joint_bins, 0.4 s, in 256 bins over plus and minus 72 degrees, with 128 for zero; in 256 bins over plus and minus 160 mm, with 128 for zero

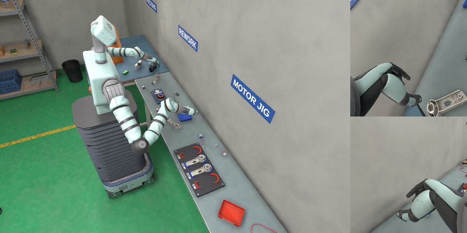R joints 8 56 -9 130 33 -82 145, 490 -332 162, 68 40 -62, 50 -86 0, 23, tips 13 15 104, 13 64 105, 6 36 62. L joints 9 67 -11 128 52 -62 45, 461 307 128, 30 6 -95, -90 35 -27, 29, tips 13 -11 104, 13 -68 105, 5 -37 62. Torso joints 253. Base. Camera -24 -1186 1080, 29 65 -70, 91 -41 0

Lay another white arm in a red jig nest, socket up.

128 128 128 128 128 128 128 72 128 128 128 128 128 128 128 128 128 145 130 105 129 130 106 114 92 128 128 128 128 128 128 128 128 128 128 128 128 128
